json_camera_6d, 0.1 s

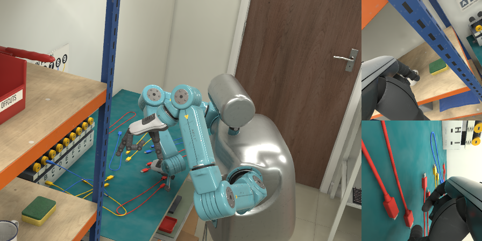R -66 225 2035, 26 42 87, -83 -36 43, 16, tips 17 25 107, 17 69 107, 6 44 74. L -117 95 1374, -14 88 46, 99 9 14, 72, tips 15 12 123, 16 -105 124, 6 -44 74. Base. Camera 1938, 14 -88 -46
{"right": {"position": [-0.066, 0.225, 2.035], "rotation": [-0.492, 0.832, -0.257, -0.830, -0.359, 0.427], "gripper": 0.016, "thumb": [0.017, 0.025, 0.107], "index": [0.017, 0.069, 0.107], "middle": [0.006, 0.044, 0.074]}, "left": {"position": [-0.117, 0.095, 1.374], "rotation": [-0.087, -0.471, 0.878, 0.986, 0.087, 0.144], "gripper": 0.072, "thumb": [0.015, 0.012, 0.123], "index": [0.016, -0.105, 0.124], "middle": [0.006, -0.044, 0.074]}, "base": [0.000, 0.000, 0.000]}

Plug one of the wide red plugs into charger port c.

{"right": {"position": [-0.068, 0.240, 2.043], "rotation": [-0.492, 0.832, -0.258, -0.831, -0.359, 0.425], "gripper": 0.016, "thumb": [0.017, 0.025, 0.107], "index": [0.018, 0.069, 0.107], "middle": [0.006, 0.044, 0.074]}, "left": {"position": [-0.117, 0.095, 1.374], "rotation": [-0.087, -0.471, 0.878, 0.986, 0.087, 0.144], "gripper": 0.072, "thumb": [0.015, 0.012, 0.123], "index": [0.016, -0.106, 0.124], "middle": [0.006, -0.044, 0.074]}, "base": [0.000, 0.000, 0.000]}
